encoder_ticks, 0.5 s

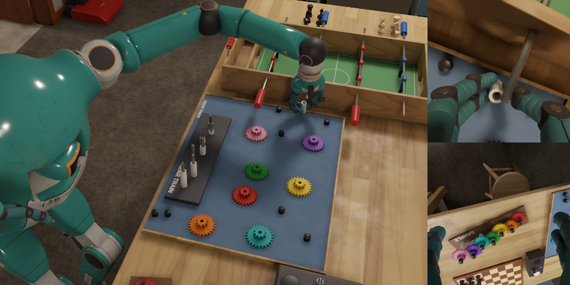R joints 124 110 -53 133 130 -91 -38, 333 -250 251, 16 23 -96, -17 96 20, 126, tips 0 -75 146, 12 74 147, -12 74 147. L joints 82 93 -56 73 -97 92 39, 509 602 47, -7 25 -97, 81 57 9, 6, tips 0 12 145, 12 -10 146, -12 -12 146. Torso joints 363. Base. Camera 855 -462 952, -38 61 -70, 85 53 0
3463,3303,1441,3567,3525,1012,1616,126,0,-75,146,12,74,147,-12,74,147,2986,3101,1415,2878,944,3092,2488,6,0,12,145,12,-10,146,-12,-12,146,363,0,0,2048

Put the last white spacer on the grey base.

3463,3303,1441,3567,3525,1012,1616,126,0,-75,146,12,74,147,-12,74,147,3027,3045,1417,2864,914,3130,2520,0,0,9,144,12,-8,145,-12,-10,146,363,0,0,2048
